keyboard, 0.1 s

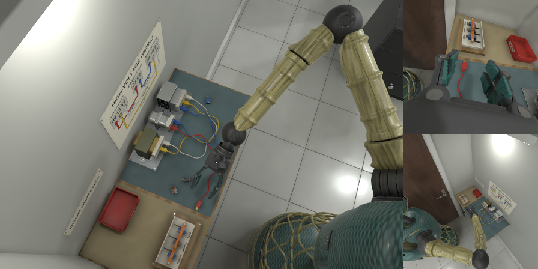R 45 1148 245, -44 55 -71, -86 -1 52, 60. Camera 1229, 3 93 37, 100 -3 0

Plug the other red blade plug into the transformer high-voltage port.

> a1 f5 s5 q1
